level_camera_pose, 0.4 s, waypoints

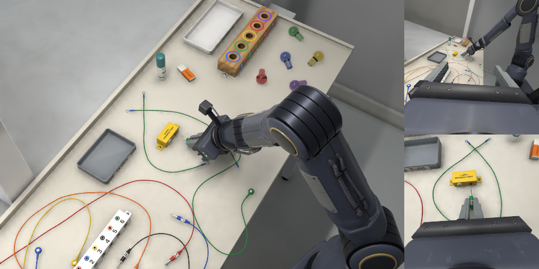R 3 1072 644, -55 77 34, 53 0 85, 8. L -163 850 194, 43 15 89, 89 -20 -40, 110. Camera 1094, 2 85 53, 100 -2 0
R501768411445577534553500585008 L459712299543515589589480460110

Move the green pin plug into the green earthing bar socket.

R502765410445577534553500585000 L459713299543515589589480460110
